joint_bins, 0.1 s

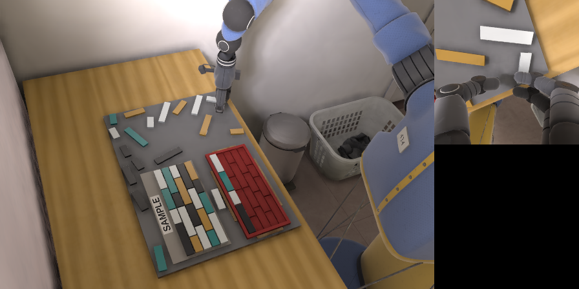R joints 130 57 -135 124 -71 12 -110, 608 -386 38, -1 0 -100, -16 -99 0, 24, tips 0 -24 158, 15 23 160, -15 23 160. Torso joints 594. Base. Camera 742 637 1033, -9 -64 -76, -100 3 9

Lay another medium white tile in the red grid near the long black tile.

128 130 127 125 127 128 123 41 128 128 128 128 128 128 128 128 128 128 128 128 128
